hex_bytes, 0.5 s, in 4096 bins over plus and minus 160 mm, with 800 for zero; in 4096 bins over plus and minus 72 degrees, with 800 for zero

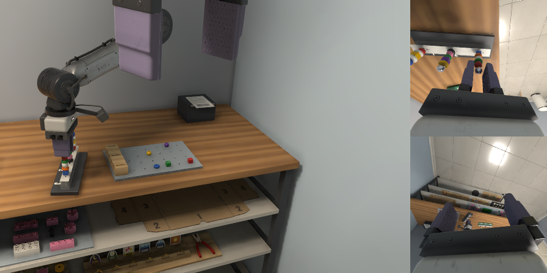R -12 82 342, 0 100 0, -62 0 -78, 94. L -325 494 894, 0 100 0, 3 0 -100, 21. Base. Camera 610, 3 43 90, 100 -8 0

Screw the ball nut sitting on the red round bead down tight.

8008008008008008000007F98058028027FE1C2C7E800800800
